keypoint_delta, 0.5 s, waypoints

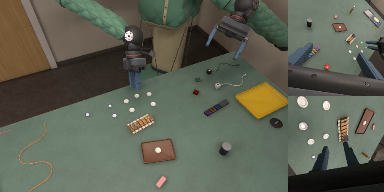R -38 646 609, 4 82 -57, 58 -49 -65, 36. L 312 500 672, -47 57 -67, -88 -22 43, 110. Camera 766, 0 76 65, 100 0 0

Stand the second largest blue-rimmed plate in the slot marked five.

done
